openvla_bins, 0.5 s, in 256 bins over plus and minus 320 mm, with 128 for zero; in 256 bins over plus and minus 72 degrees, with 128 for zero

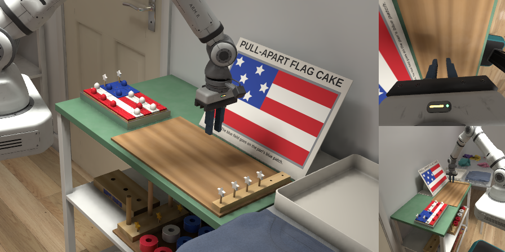R 65 6 1542, -7 88 47, -77 25 -59, 22. Base. Camera 803, 5 -89 -45

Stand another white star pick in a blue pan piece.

161 148 93 127 128 127 50 128 128 128
